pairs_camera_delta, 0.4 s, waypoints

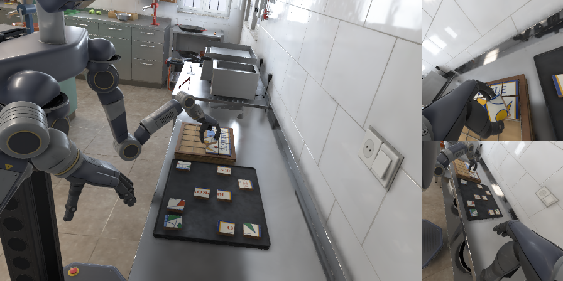R -236 135 648, -13 88 45, 75 -21 63, 96, tips 15 -12 123, 21 106 124, 4 106 125, -13 107 122, -28 104 102. L -8 -7 1430, -3 86 50, -87 22 -44, 51, tips 15 -13 124, 23 -79 125, 7 -79 125, -10 -42 56, -22 -42 51. Base. Camera 715, 12 -88 -45

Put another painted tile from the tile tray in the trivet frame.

R: position x=+0 y=+0 z=+0 | L: position x=-24 y=-68 z=+126 rotation rx=-1.5 ry=+17.9 rz=+7.3 grip=-15 thumb thumb_x=+1 thumb_y=-15 thumb_z=-2 index index_x=-1 index_y=+7 index_z=-1 middle middle_x=+0 middle_y=+8 middle_z=-1 ring ring_x=+0 ring_y=+0 ring_z=+0 little little_x=+0 little_y=+0 little_z=+0 | base forward=+0 left=+0 turn_left=+0.0
